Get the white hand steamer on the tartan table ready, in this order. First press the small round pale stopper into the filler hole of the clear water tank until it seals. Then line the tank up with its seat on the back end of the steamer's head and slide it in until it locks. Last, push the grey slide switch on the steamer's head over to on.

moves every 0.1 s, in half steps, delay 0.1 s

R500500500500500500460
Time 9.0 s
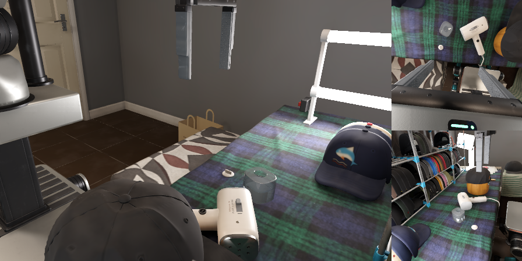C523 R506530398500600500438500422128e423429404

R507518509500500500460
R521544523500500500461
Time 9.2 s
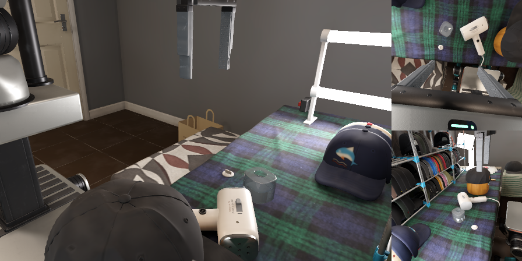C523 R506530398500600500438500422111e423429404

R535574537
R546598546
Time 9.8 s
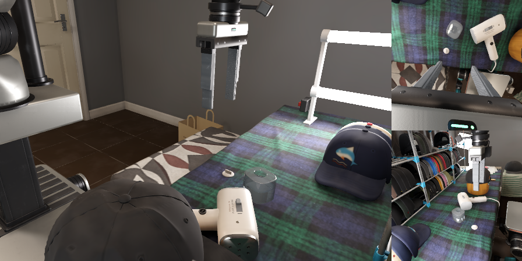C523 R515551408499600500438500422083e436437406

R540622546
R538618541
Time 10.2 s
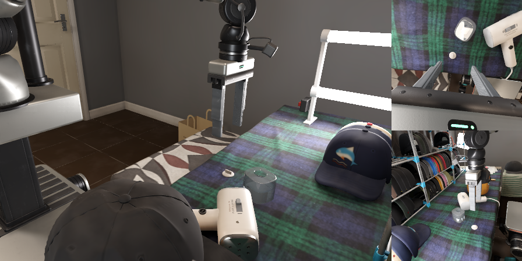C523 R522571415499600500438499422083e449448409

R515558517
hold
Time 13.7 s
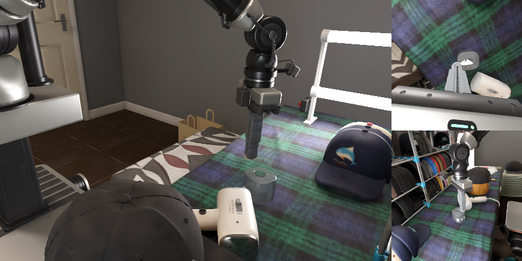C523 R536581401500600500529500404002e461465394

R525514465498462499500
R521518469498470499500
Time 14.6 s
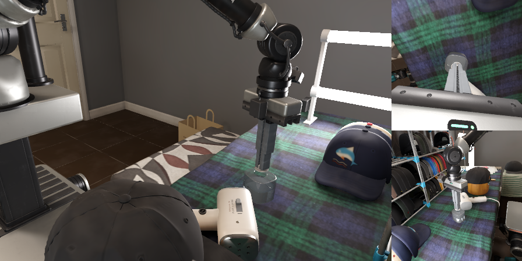C523 R541584395500600499550500414003e464470390

R497514501
R500514500
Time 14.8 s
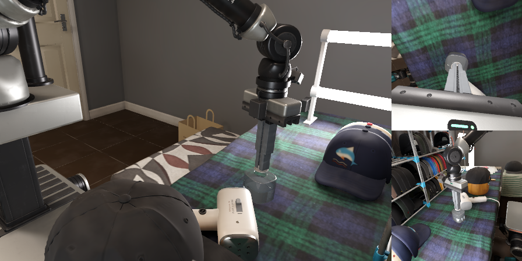C523 R540585395500600499550500413003e464471390

R500514500
R500514500
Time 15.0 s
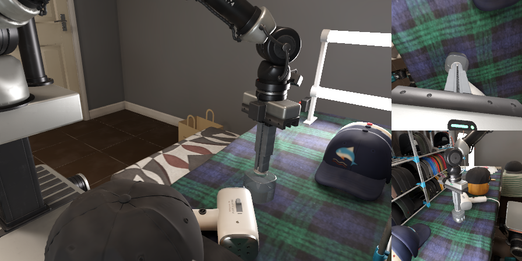C523 R540586395500600499550500413003e464471390

R500516500
R500520500
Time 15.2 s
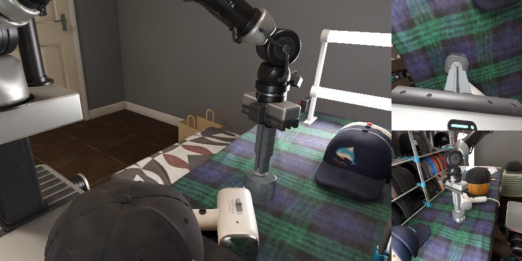C523 R540586395500600499550500413003e464471390

hold
hold
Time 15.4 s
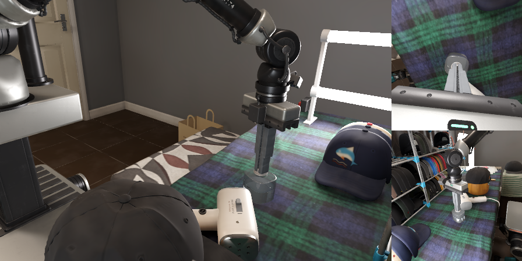C523 R540587395500600499550500413003e464472390

R500514500
R500508500
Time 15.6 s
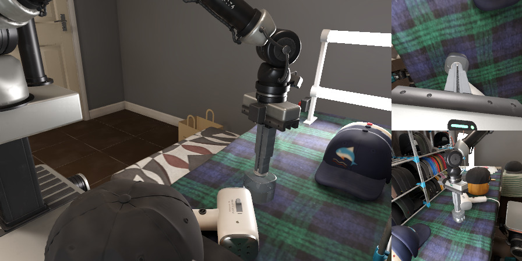C523 R540587395500600499550500413003e465472390

R500504500
R500500500
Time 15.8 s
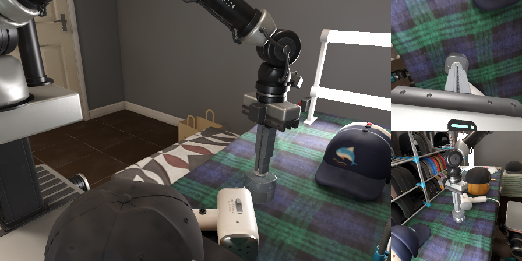C523 R540587395500600499550500413003e464472390

hold
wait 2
R500498500500500500540
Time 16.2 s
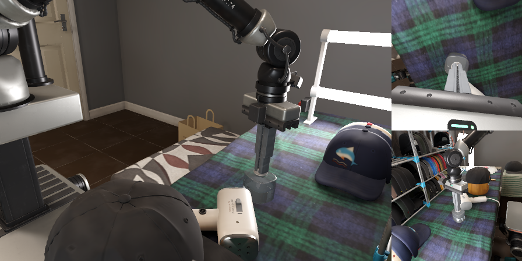C523 R540587395500600499550500413003e464472390

R500498500500500500540
R500498500500500500540
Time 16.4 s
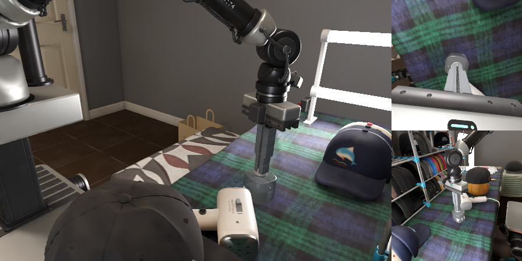C523 R540586395500600499550500413024e464472390

R500498500500500500540
R500500500500500500540
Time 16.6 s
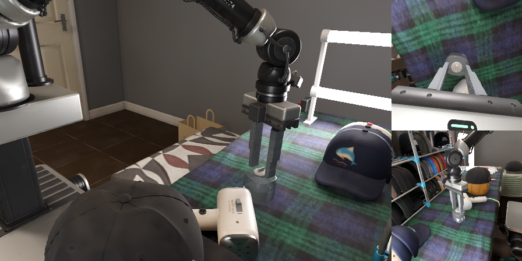C523 R540586395500600499550500413053e464472390

R500500500500500500534
hold
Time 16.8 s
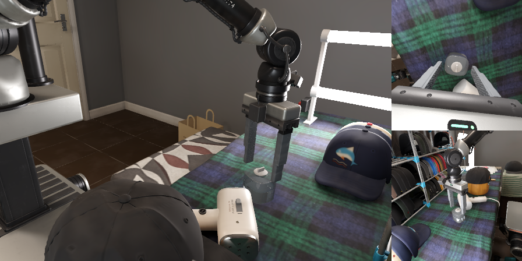C523 R540586395500600499550500413093e464471390

hold
R500500500505500493500
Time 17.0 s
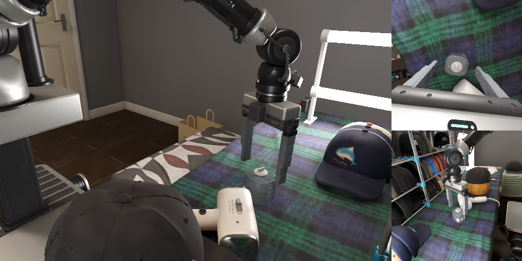C523 R540586395500600499550500413108e464472390

R502500501511500483500
R502498501518500471500
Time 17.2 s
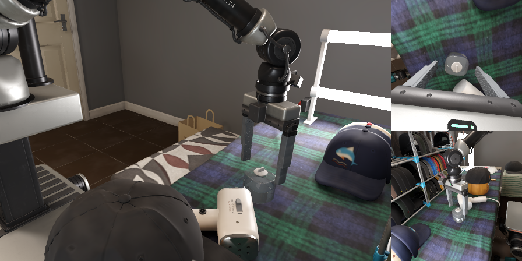C523 R540586395500600500550500413108e464471390

R504496501522500461500
R503498503525500458500
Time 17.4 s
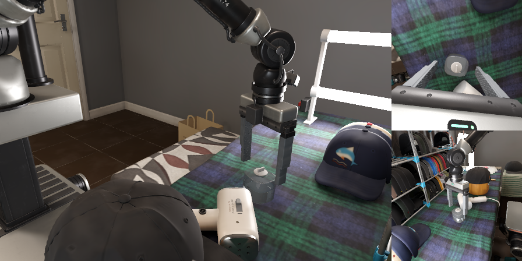C523 R541586395507600504550500413108e462468387

R504504501526500456500
R506516502526500456500
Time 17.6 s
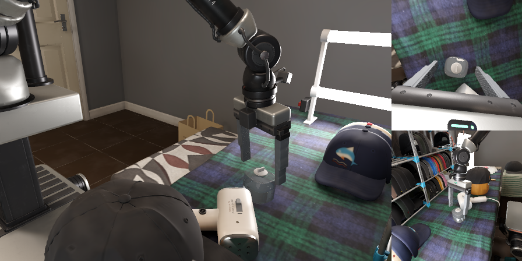C523 R541586396519598511550500414108e457464382

R507532503526500456500
R509548506526500456500
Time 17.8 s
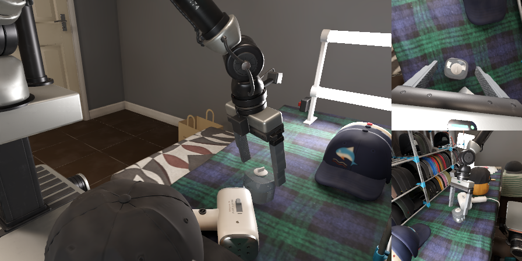C523 R541588396533592519550500414108e452464371

R510558506526500456500
R510556506523502459500
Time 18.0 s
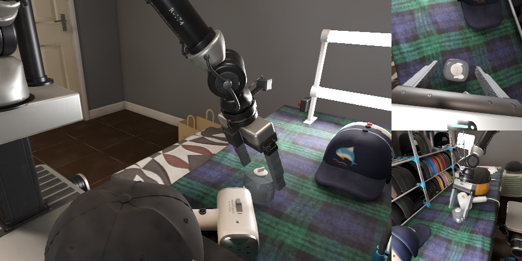C523 R542591396541588524550500414108e451466366

R509546506520502465500
R507532505515502474500
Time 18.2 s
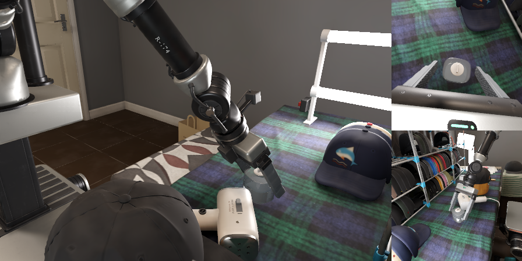C523 R543596397551581530550500414108e449474356

hold
R502508501
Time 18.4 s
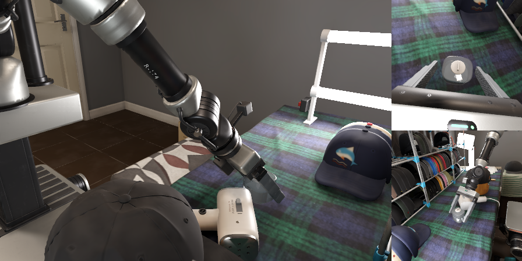C523 R543599397558574533550500413108e447481349

hold
hold
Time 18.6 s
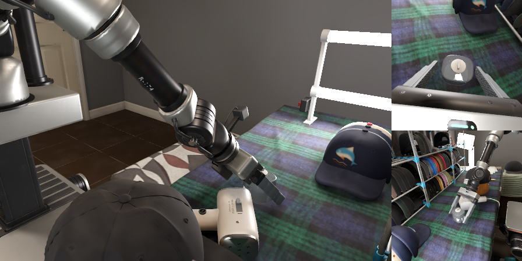C523 R544599397560572534549500413108e446484347

hold
R500500500500500500460
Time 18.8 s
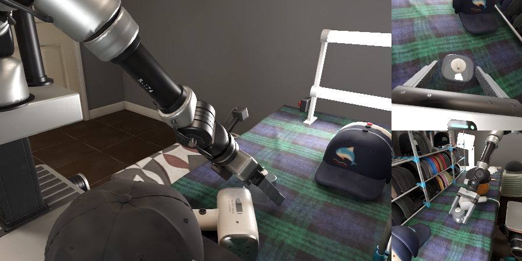C523 R544600397560572534549500413108e446485346

hold
hold
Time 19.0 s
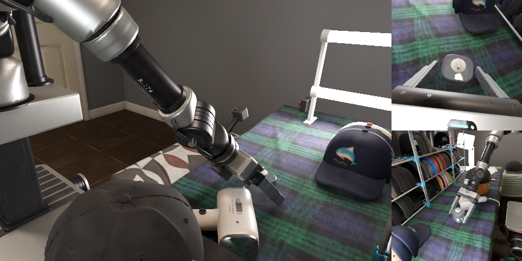C523 R544600397560572534549500413102e446485346

hold
hold
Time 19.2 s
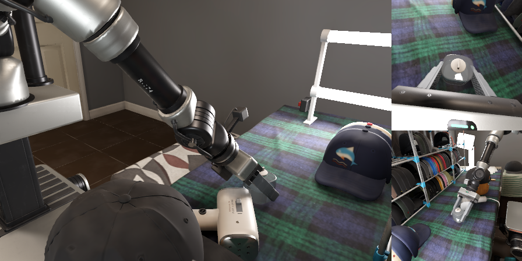C523 R544600397560572534549500413072e446485346

hold
R500496500499498502494
R496480499488492508500
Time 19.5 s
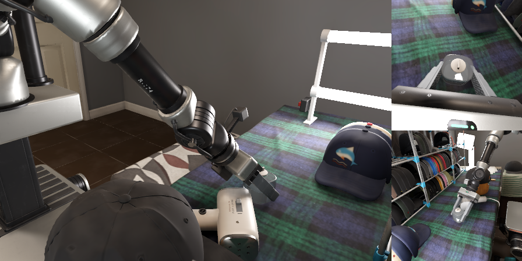C523 R544600397560572534550500413072e446484346

R493464497473486515500
R486456497459480522500
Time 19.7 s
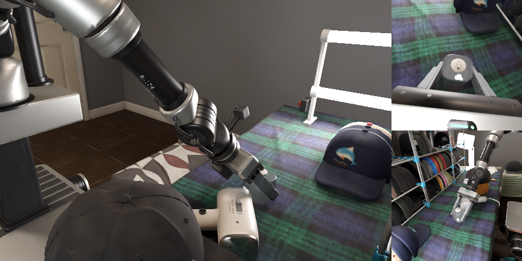C523 R543599397558574533551498414072e446483347

R480460496450476528500
R474472496445474530500
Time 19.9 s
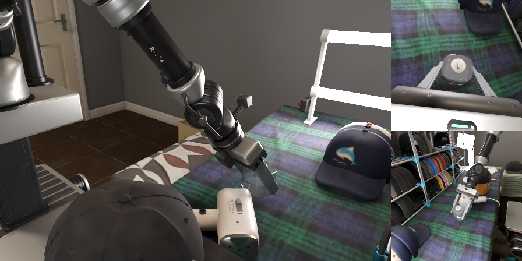C523 R542595397551581528557492418072e449474356

R470484495444472532500
R468494494443472531500
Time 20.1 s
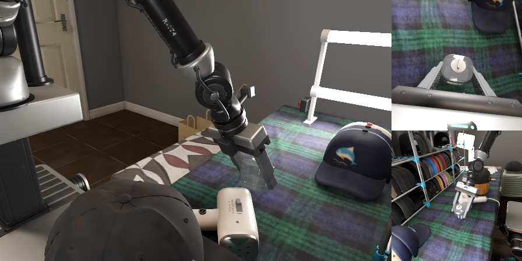C523 R540593396542589518564485425072e452465368

R466498493443472531500
R466498493443472531500
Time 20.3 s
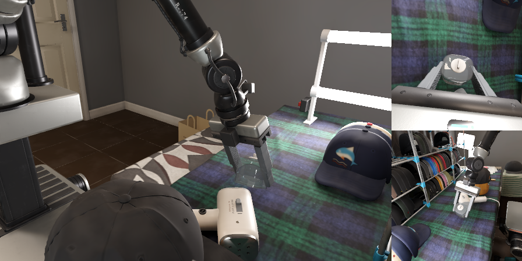C523 R537593396533594507571480433072e455461381

R466496493443474531500
R467496491443472531500
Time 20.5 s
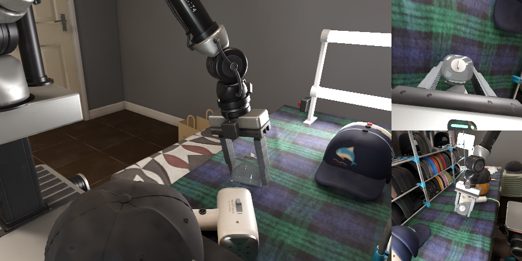C523 R533593395523597491580476444072e458459398

R467496491443472531500
R467494491443472531500
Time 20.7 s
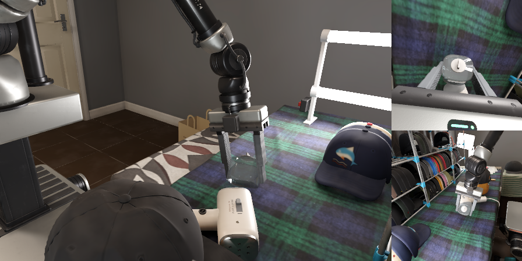C523 R531593395515596478586476455072e459460407

R469494492443472531500
R470496490443472531500
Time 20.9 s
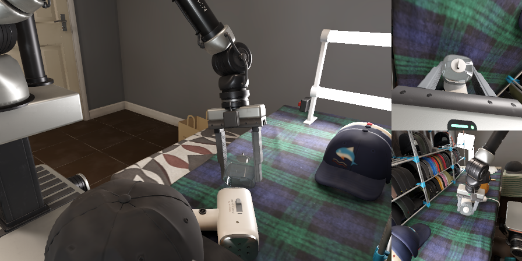C523 R529593394511594467590477463072e460461411

R474502485443472531500
R479516477445474530500
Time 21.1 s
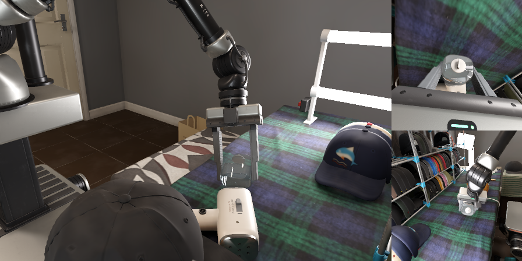C523 R526592394506588453594480474072e461465419

R487530469448476527500
R491536468460480521500
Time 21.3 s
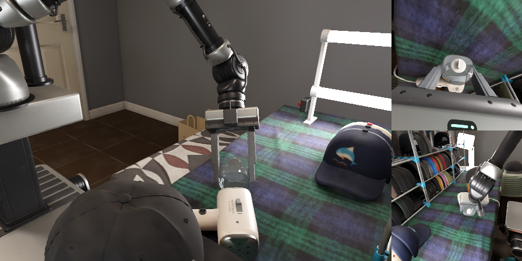C523 R524595391502578438598486486072e464474429

R496534473470484516500
R498520482
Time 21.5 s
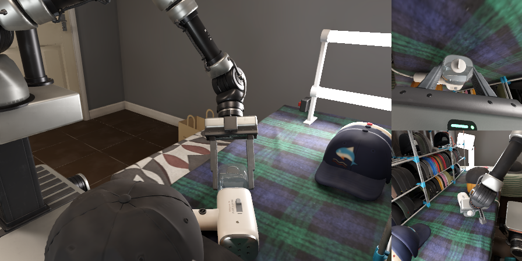C523 R524597389501573432599489491072e465477431

R499512491491496505500
R499502497497498501500
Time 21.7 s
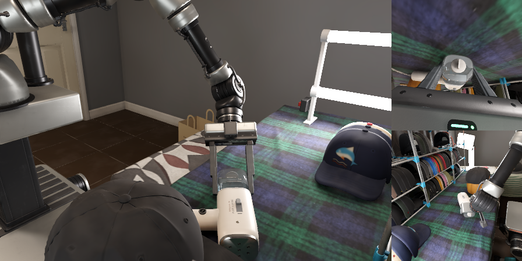C523 R524599388501570428599492494072e466482433

hold
R500500500
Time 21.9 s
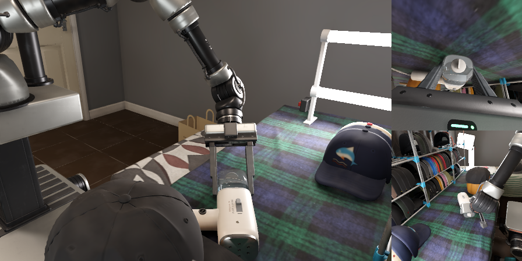C523 R524599387501569428600492494072e466482433

hold
R500500496
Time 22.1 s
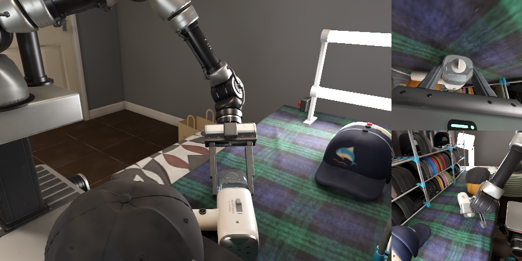C523 R524599387502569428600492495072e466482433

R498500488
R497500481
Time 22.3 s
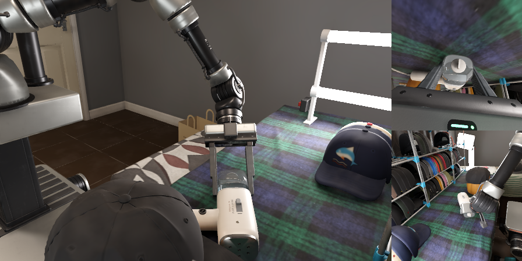C523 R524599387502569428600492495072e466482433

R498500478
R498500478
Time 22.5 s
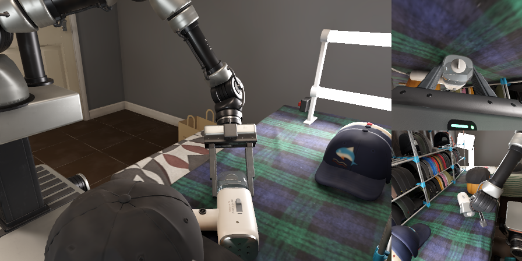C523 R523599385502569428600492495072e466482432

R499502480
R498502482
